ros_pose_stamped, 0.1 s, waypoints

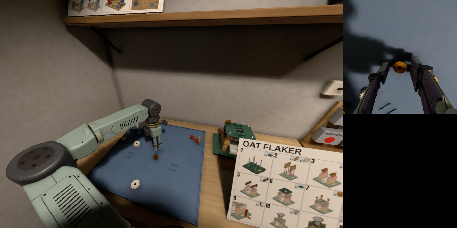R 698 101 36, 0 0 -100, -82 -58 0, 44. Base. Camera 245 1 551, 83 1 -56, 1 -100 0
pose: {position: {x: 0.6980, y: 0.1013, z: 0.0361}, orientation: {x: -0.888, y: 0.459, z: 0.001, w: 0.002}}
gripper: {position: 0.0436}
base: {forward: 0.0000, left: 0.0000, turn_left: 0.000}

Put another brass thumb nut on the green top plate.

pose: {position: {x: 0.6985, y: 0.1014, z: 0.0362}, orientation: {x: -0.888, y: 0.460, z: -0.001, w: -0.001}}
gripper: {position: 0.0209}
base: {forward: 0.0001, left: 0.0002, turn_left: 0.001}
